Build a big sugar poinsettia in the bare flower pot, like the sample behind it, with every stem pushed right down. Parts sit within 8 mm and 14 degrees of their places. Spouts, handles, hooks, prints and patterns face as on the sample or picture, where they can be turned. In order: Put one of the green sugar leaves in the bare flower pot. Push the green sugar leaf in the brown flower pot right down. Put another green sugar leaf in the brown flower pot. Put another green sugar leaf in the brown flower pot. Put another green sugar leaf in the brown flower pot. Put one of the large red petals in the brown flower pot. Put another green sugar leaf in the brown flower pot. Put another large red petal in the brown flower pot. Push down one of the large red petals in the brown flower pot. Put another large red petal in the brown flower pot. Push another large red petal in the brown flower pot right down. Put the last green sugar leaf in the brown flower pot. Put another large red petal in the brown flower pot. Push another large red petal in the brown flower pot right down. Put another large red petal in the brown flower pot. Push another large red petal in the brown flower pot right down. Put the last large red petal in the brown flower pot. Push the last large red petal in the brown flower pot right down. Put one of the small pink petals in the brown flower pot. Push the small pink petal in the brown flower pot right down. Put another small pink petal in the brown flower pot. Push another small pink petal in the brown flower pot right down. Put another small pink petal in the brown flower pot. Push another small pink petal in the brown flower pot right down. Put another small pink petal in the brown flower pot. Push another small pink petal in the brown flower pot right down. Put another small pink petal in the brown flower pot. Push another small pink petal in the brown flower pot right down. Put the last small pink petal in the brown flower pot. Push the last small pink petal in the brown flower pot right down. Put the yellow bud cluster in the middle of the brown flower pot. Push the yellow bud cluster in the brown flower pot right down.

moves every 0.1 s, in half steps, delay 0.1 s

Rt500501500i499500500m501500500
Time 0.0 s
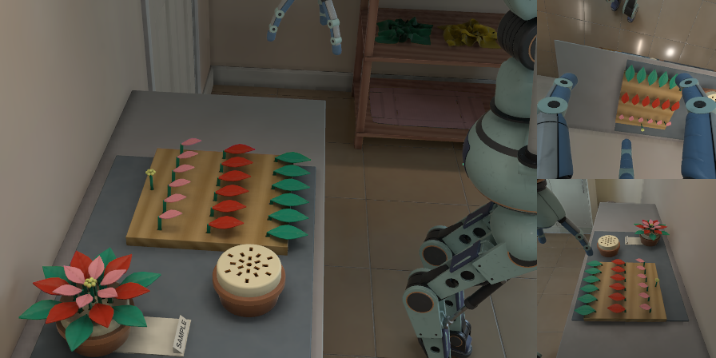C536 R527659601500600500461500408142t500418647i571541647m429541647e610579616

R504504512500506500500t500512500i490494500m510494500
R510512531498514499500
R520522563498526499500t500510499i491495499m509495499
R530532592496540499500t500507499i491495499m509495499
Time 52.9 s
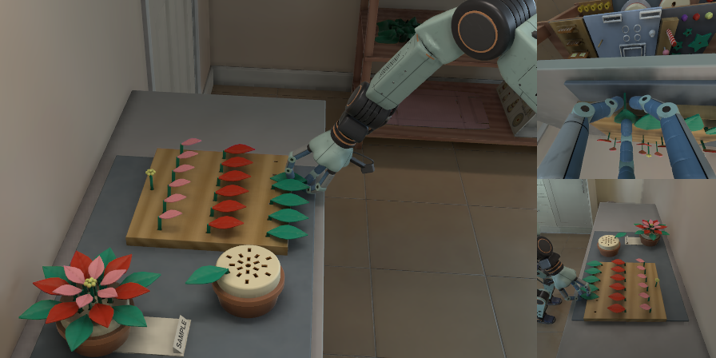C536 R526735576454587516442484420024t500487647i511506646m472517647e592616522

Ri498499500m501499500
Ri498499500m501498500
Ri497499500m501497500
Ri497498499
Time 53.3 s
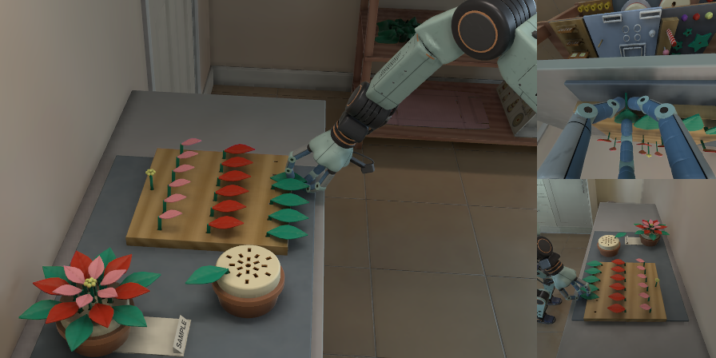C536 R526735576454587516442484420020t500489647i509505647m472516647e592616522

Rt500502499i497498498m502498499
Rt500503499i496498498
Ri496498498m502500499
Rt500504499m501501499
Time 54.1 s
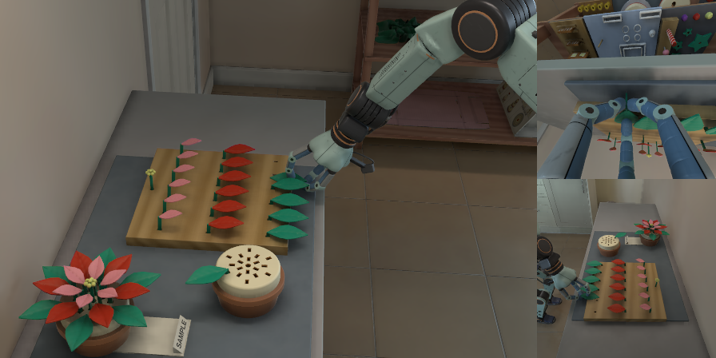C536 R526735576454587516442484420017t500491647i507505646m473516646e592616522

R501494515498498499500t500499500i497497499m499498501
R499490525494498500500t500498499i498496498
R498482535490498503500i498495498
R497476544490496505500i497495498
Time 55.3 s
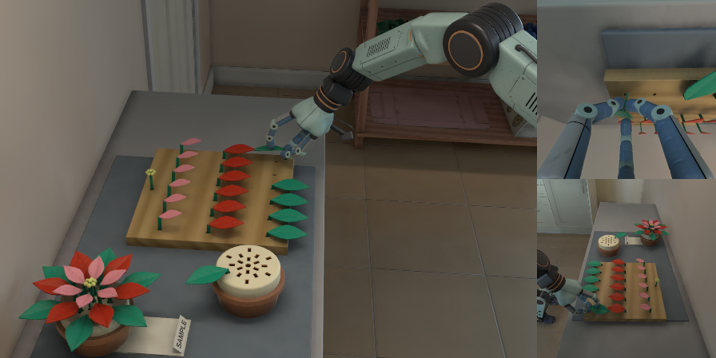C536 R514728595445584504452472417018t500488647i505503646m472516647e593631534

R479502505501500503500
R489502502
R496502501
R498500499
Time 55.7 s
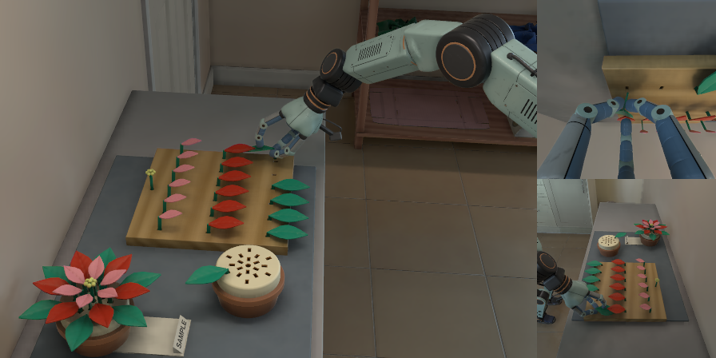C536 R509728596444583504453472416017t500488647i505503646m472516647e592636534

hold
hold
R500500500504496501500
R501502498509492499500
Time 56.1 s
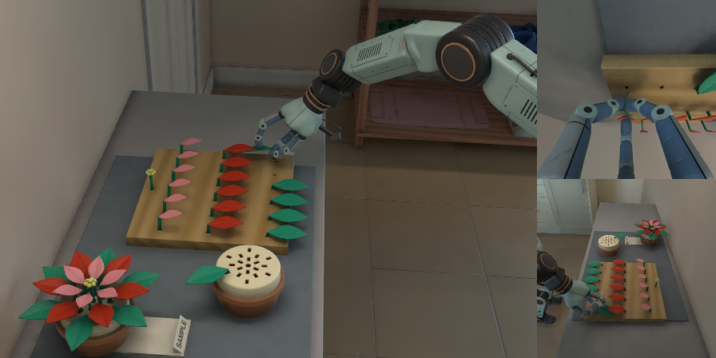C536 R508728596444583504453472416017t500488647i505503646m472516647e592636534

R501504496513490498500
R499504496517486500500
R499504496517486500500
R501504496515488499500
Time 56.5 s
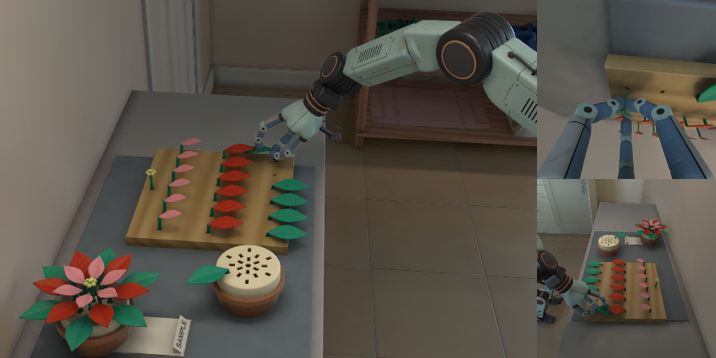C536 R508729596443582507460480411017t500488647i505503646m472516647e591634533

R501502498511492498500
R500500500507496498500
hold
hold
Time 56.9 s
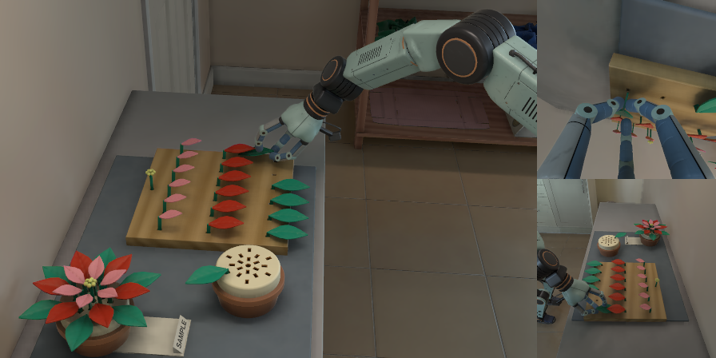C536 R509729595443582511466488407017t500488647i505503646m472516647e591633532

R502502501500498500500
R504502501
R504504501
hold
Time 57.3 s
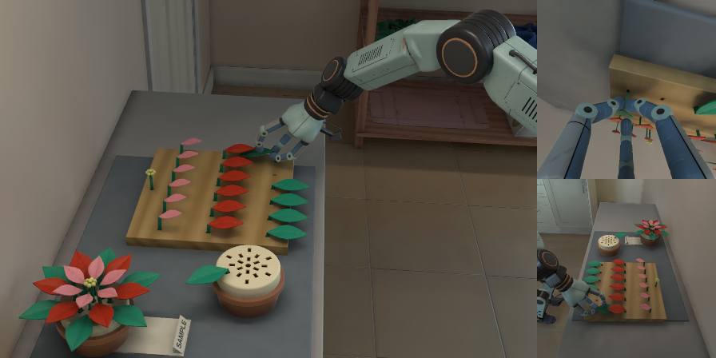C536 R509729595443582510467489406017t500488647i505503646m472516647e591633532

R500504500
R500504500
R500504500
R503504499
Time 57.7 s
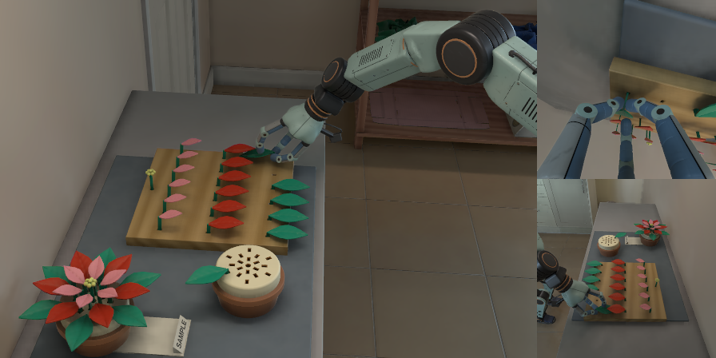C536 R509730595443582510467489406017t500488647i505503646m472516647e591633532

hold
R500500500
hold
hold
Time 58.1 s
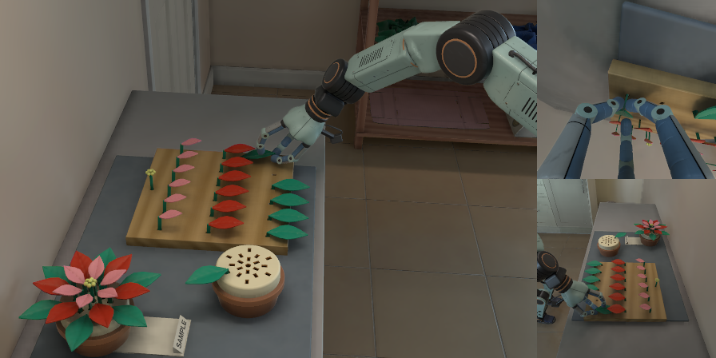C536 R509731595443582510467489406017t500488647i505503645m472516647e591633532

R502500501497500503500
R502502501494500506500
R504504501489500507500
R504506501487500506500
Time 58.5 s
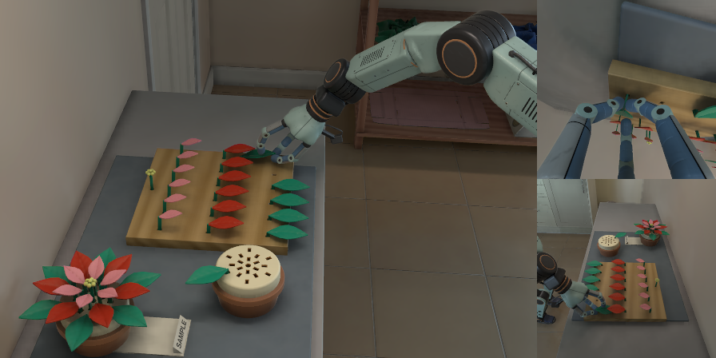C536 R510731595441581508467486407017t500488647i505503645m472516647e592634533

R504506501488500509500
R504504501488498509500
Rt500503499i501500500
Ri501499500
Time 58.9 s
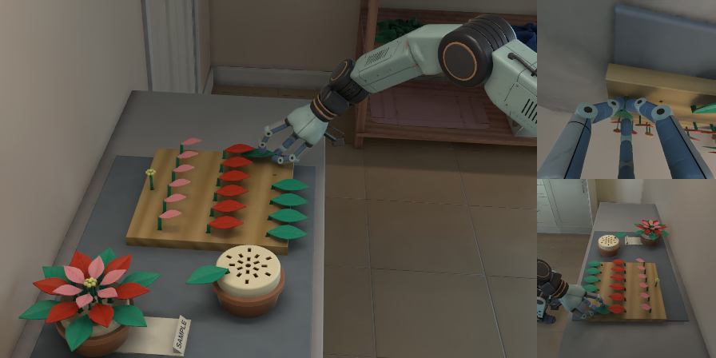C536 R510731596437578501468476408017t500489647i505503646m472516647e593637536

Ri501498499
Ri500497499
Rt500502499i499496498
Ri498495498
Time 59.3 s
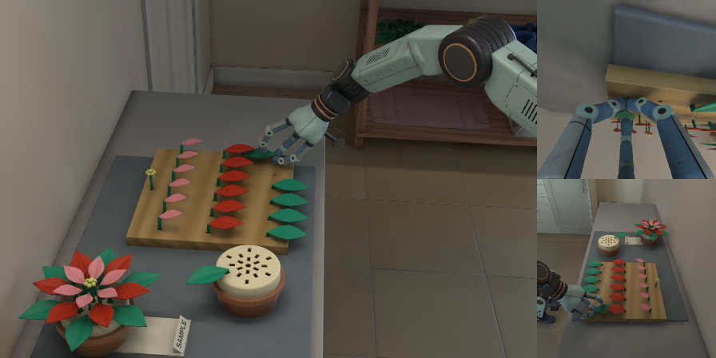C536 R510731596437577500469475408018t500490647i507504646m472516647e593637537

hold
Ri499496499
Rt500501500i499498500
R500500500t500501500i500501500
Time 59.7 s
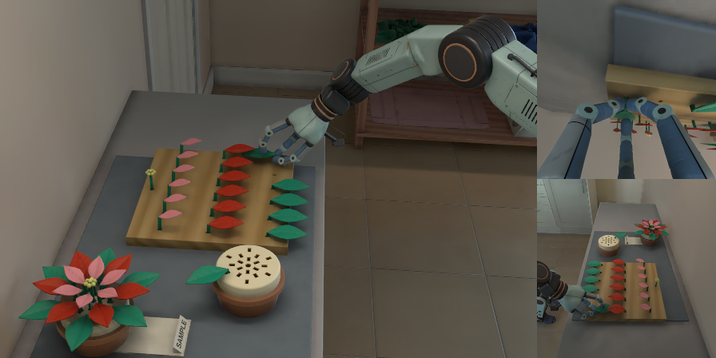C536 R510731596437577500469475408017t500490647i506504646m472516647e593637537

R500498500t500498500i502501500m498501500
Rt500495500i504502500m496502500
R500498500t500483500i515508500m491505500
R503496499t500479500i520511501m488507500
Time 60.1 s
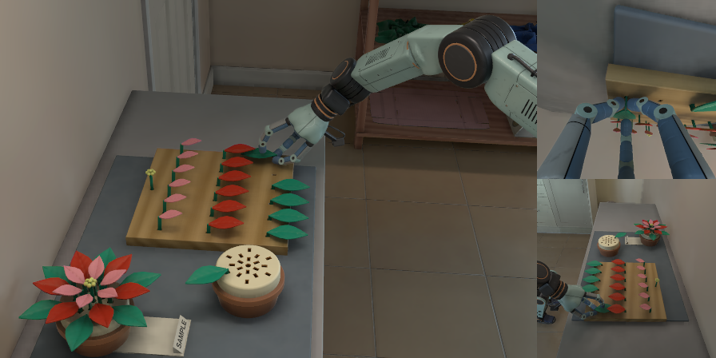C536 R510731596437578500469475408021t500488647i508505646m470516647e593637536

R507496498t500479499m493505499
R511498500t500484499m500501499
R515498499t500489499i508504501m505497500
R520494499t500499500i508503500m508496500
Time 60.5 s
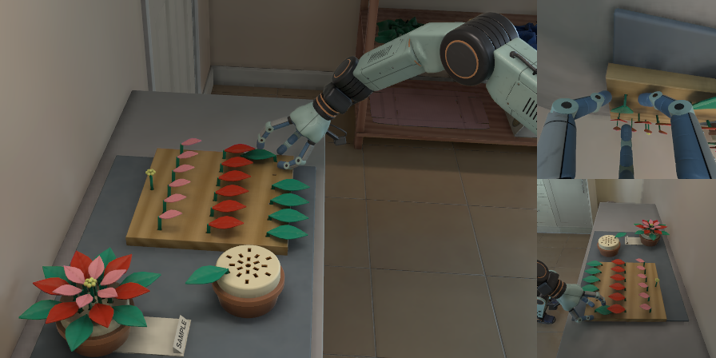C536 R511730595437577500469475408055t500465646i523515646m462522646e594635536

R522484499t500505501i508502501m508495500
R520472499i506501500
R515460499i500499500
R509452499i498499500
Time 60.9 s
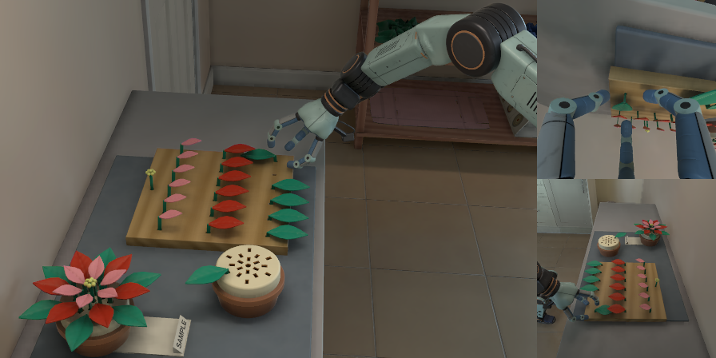C536 R516727595437577500469475408054t500466646i531518647m470517647e596630536

R505458498496504499500i497499500
R501478496492510497500
R501498492487518495500
R499502485479528494500
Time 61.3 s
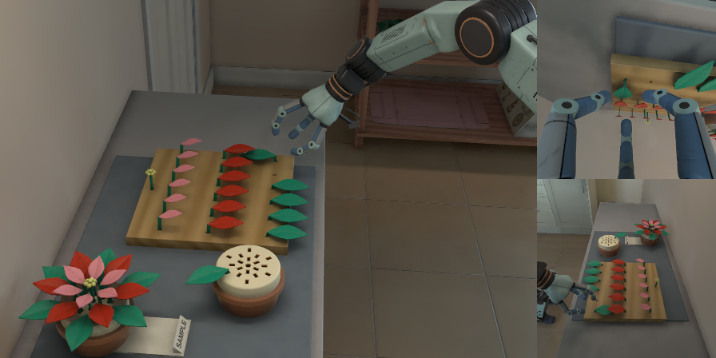C536 R517719595437578500465472410051t500467647i529517646m471516646e598625534

R500502483473534492500
R501502481473538492500
R501504481473540492500
R501504481474540490500
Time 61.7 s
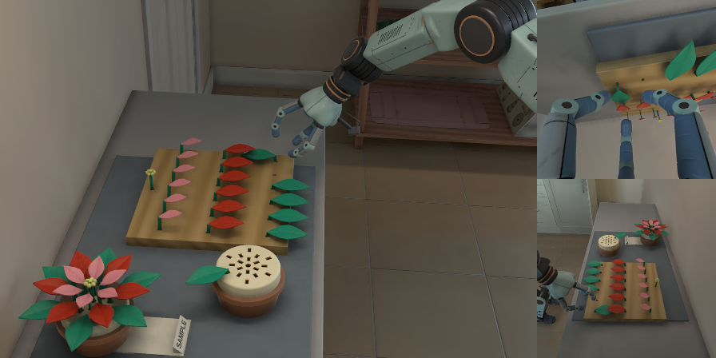C536 R518719591442581501443460428051t500467647i529517646m471516646e597622531

R501504481474540490500
R501502481474540490500
R501502481476540491500
R501504481476542491500
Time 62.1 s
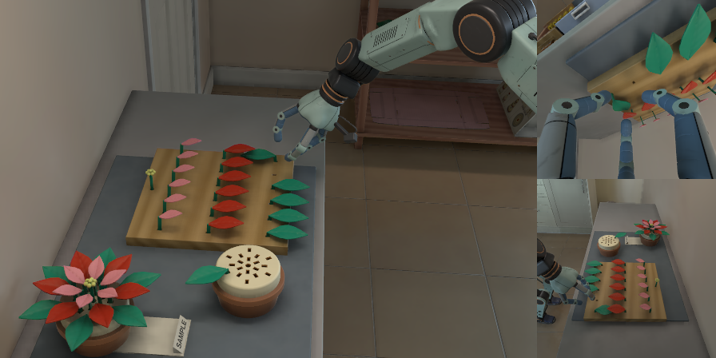C536 R518720587449586501422454457051t500467647i529517646m471516646e595621529

R501504481477542492500
R501502481477542492500
R501502481477544492500
R501504481479544492500
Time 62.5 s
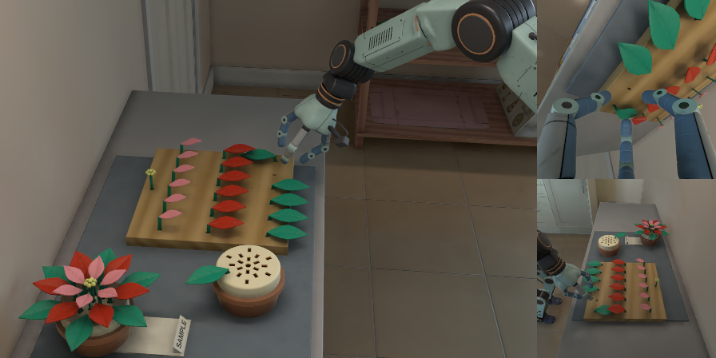C536 R519721583455589501411455492051t500467647i529517646m471516646e594619526

R501504479480544491500
R501504479480544491500
R501504481482544491500
R501502481482546491500
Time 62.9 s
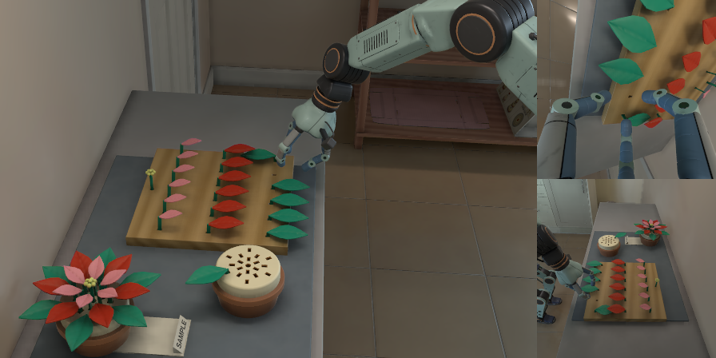C536 R519722578462592501412463528051t500467647i529517646m471516646e592618524

R501502481484546492500
R501502481484546492500
R501504481484546492500
R501504481486546493500
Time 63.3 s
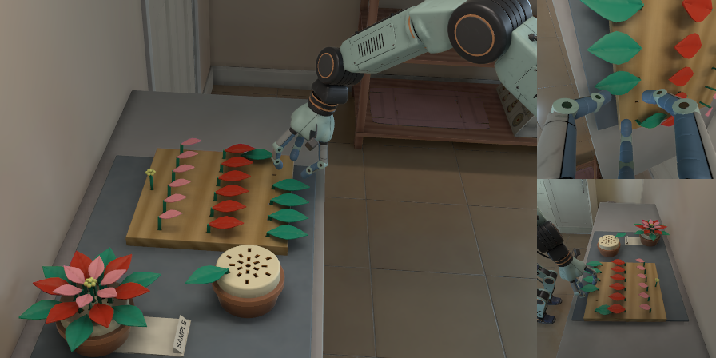C536 R520723574468595501425474561051t500467647i529517646m471516646e591618521

R500504483488544491500
R499502485490538492500
R500502487491530495500
R501502492493520495500
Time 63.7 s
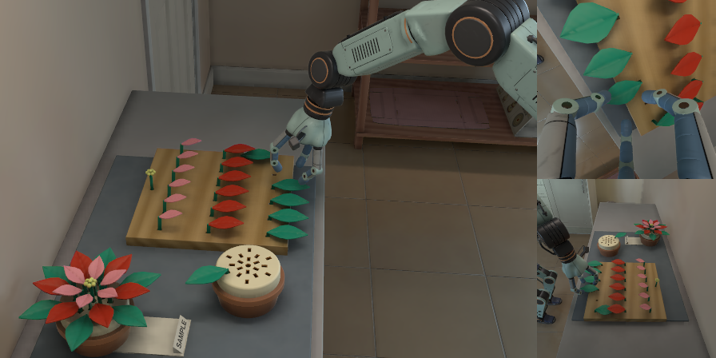C536 R520724571475597502447485584051t500467647i529517646m471516646e589618519

R500502494496512499500
hold
hold
hold
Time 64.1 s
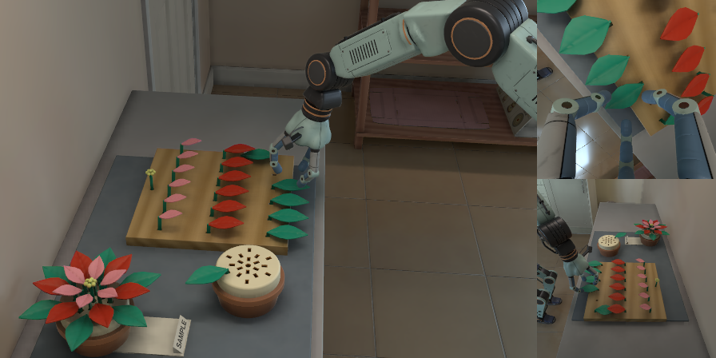C536 R520724569476597502456488589051t500467647i529517646m471516646e589618518

R499508502499496497500
R497518501499494497500
R498524499500494500500
R500524500
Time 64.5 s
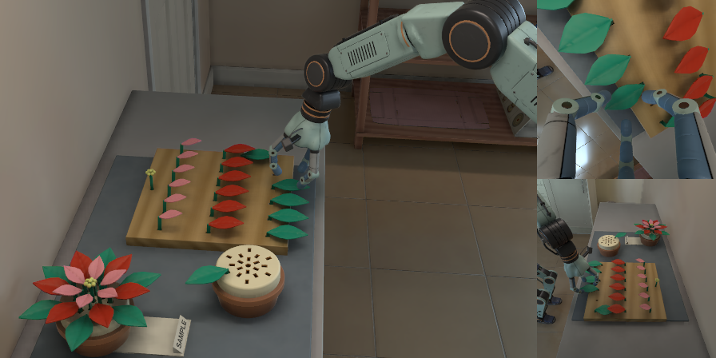C536 R520726569477597500454489588051t500467647i529517646m471516646e588619519

R496518501
R491512501
R487506500
R487502500
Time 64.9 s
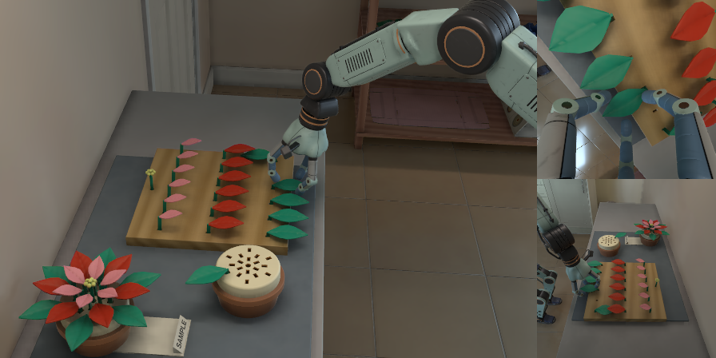C536 R519730569477597500453489588051t500467647i529517646m471516646e587622520

R491500501
hold
R500500500
hold
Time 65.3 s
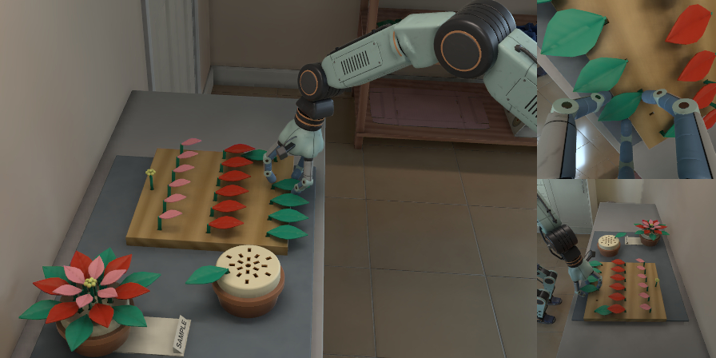C536 R517730569477597500453489588051t500467647i529517646m471516646e586624520

hold
Rt500503500i498499500m502499500
hold
hold
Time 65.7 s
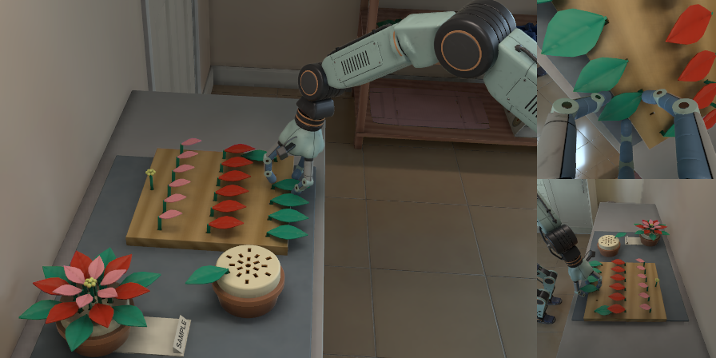C536 R517730569477597500453489588050t500468647i529516646m472516646e586623520

Ri498499500m502499500
Rt500501500m502499501
Rt500502500i498499501
Ri498499500
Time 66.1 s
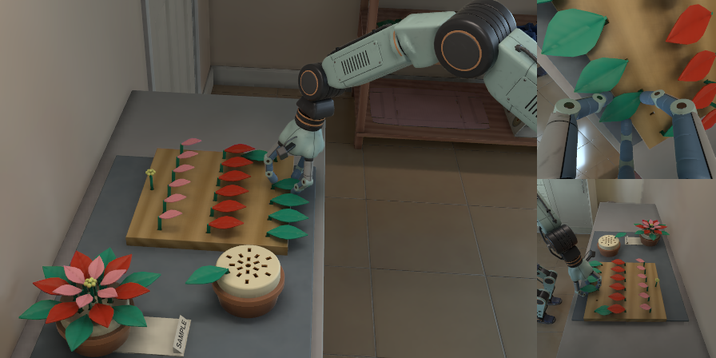C536 R517730569477597500453489588046t500469647i526515646m473516647e586623520

Rt500502499m503499500
Rt500502499m504498499
hold
Rm504497499
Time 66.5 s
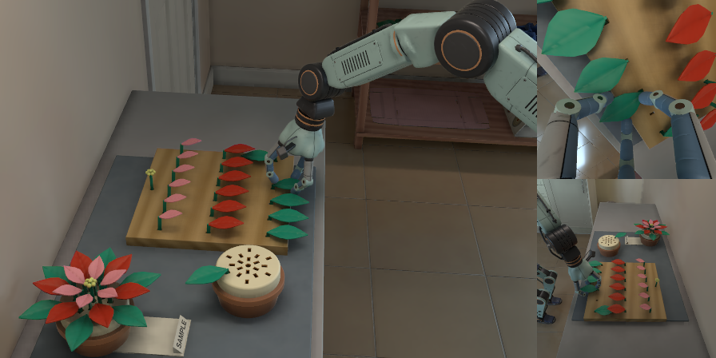C536 R517730569477597500453489588043t500470646i525514647m474516648e586623520

hold
hold
R498498499501500498500
R498496499499500497500
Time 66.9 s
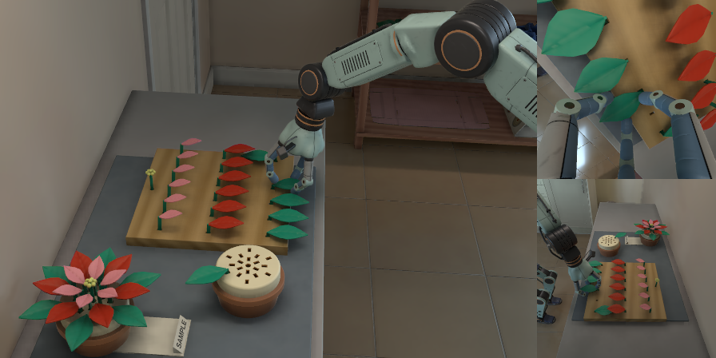C536 R517730569477597500453489588043t500470646i525514647m475515647e586623520

R500494500
R502492501
R502490501
R502490501
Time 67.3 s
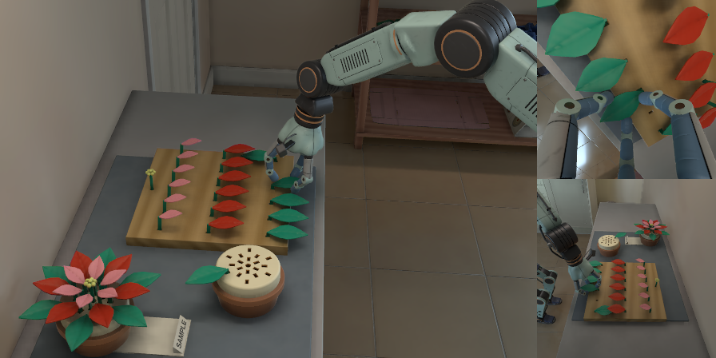C536 R517728569478598500453490588042t500470646i525514647m476515647e586623520

hold
hold
hold
R500498500
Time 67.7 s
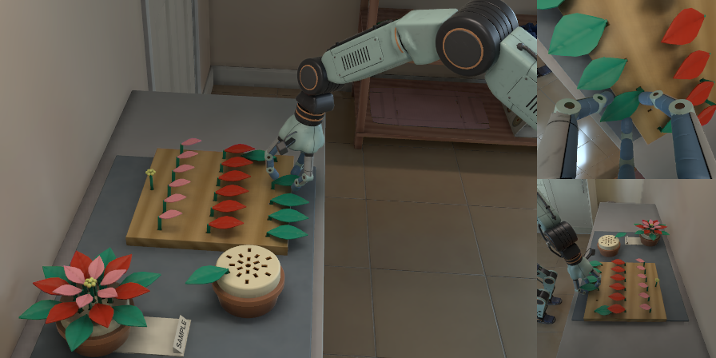C536 R517727570478598500453490588042t500470646i525514647m476515647e586622520

R498496499
R498494499
R500490500
R500486500
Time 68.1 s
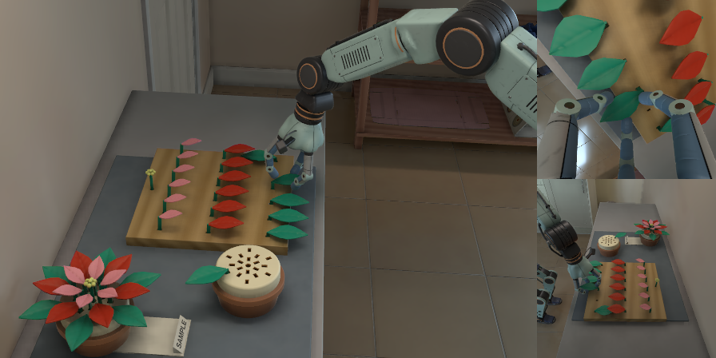C536 R517726569478598500453490588042t500470646i525514647m476515647e587622520

R500484500
R500484500
R500486500
R500492500
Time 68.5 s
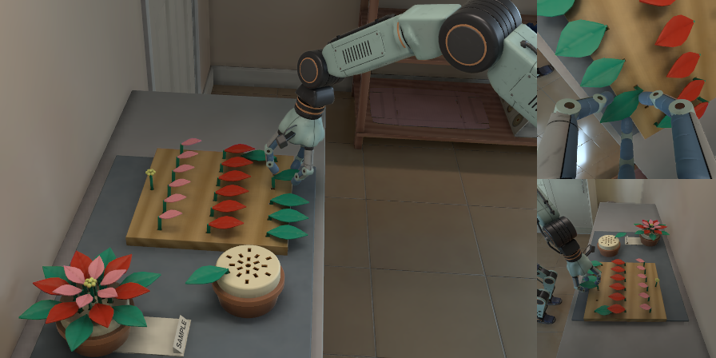C536 R517723569478598500453490588042t500470646i525514647m476515647e587621519

hold
R500500500
hold
R501496498
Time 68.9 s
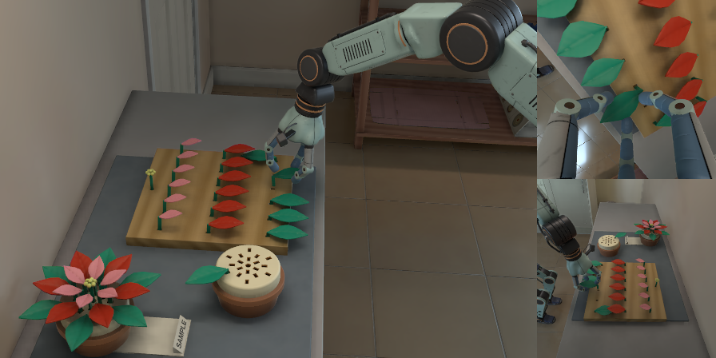C536 R517722569478598500453490588042t500470646i525514647m476515647e587620519

R499482491500498500500
R497466478500494500500
R496464441500486500500
R494468406500480500500
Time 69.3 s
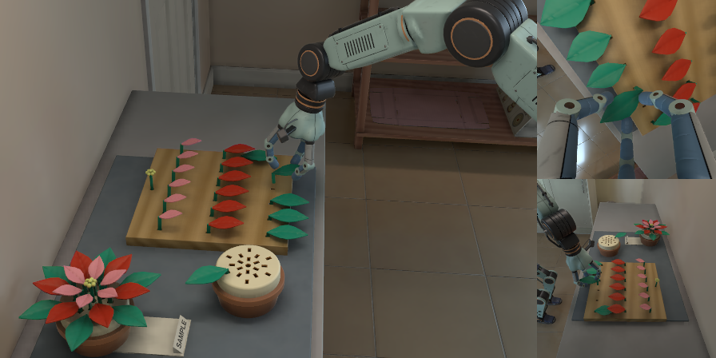C536 R517718566478598499450489586042t500470646i525514647m476515647e588617517

R492472387500476500500
R492474380500472500500
R492474380500472500500
R491474380498474499500
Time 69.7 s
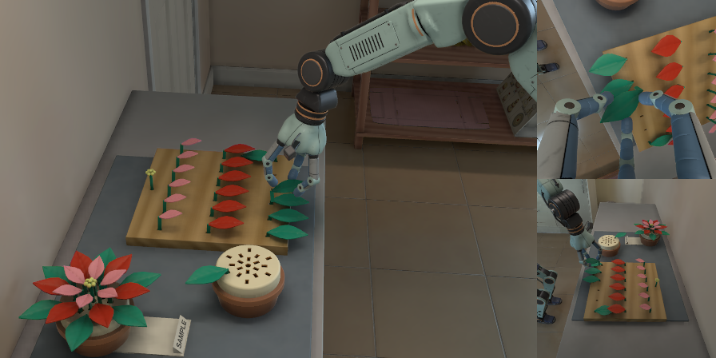C536 R516712541478597496435488575042t500470646i525514647m476515647e590606505

R490474381498474499500
R489476383500474500500
R490486392500476500500
R493498408498478499500
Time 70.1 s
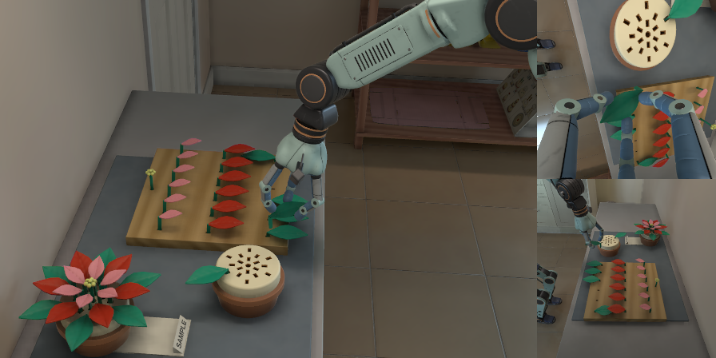C536 R514706515479597492422488561042t500470646i525514647m476515647e593598493

R495510438498484499500
R496518464498492499500
R497514484
hold
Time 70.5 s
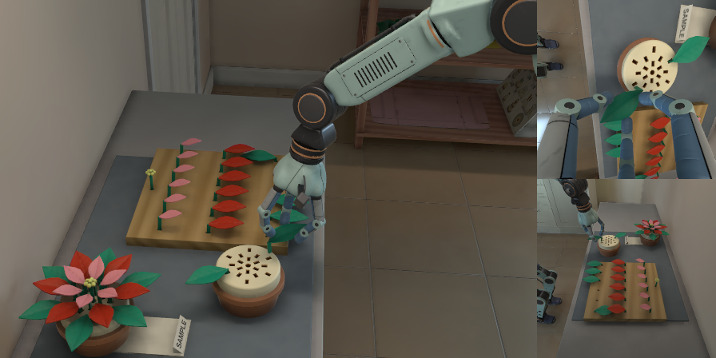C536 R514709503480598490416489553042t500470646i525514647m476515647e592597487

hold
hold
R503504499499500502500
R503508499499500504500
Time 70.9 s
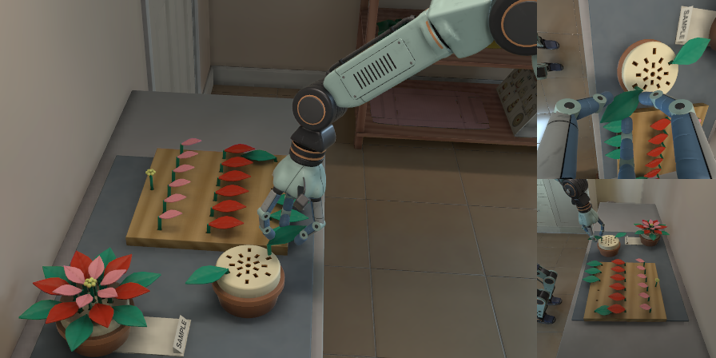C536 R514709503480597489416489553042t500470646i525514647m476515647e592597487

R502508501496500505500
R501508503
R501510503497502503500
R501510503
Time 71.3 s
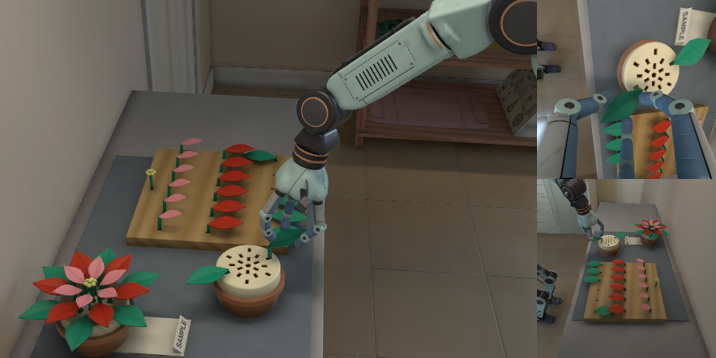C536 R514711502478597487416488553042t500470646i525514647m476515647e592597488

R502508501501502498500
R501506498503502491500
hold
R498502499503500497500
